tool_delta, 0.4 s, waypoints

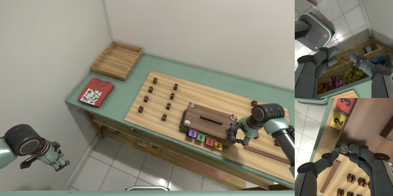R 438 698 263, 0 100 0, -12 0 99, 19, tips 0 -18 145, 12 18 147, -12 18 147. L -363 652 148, 0 100 0, -61 0 79, 23, tips 0 21 146, 12 -19 147, -12 -20 147. Base. Head 0 54. Camera 1641, 0 81 58, 100 0 0

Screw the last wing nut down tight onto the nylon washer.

R501499500500500512499t500500500i500499500m500500500 L500500500500500500501t500500500i500500500m500500500 B500500500
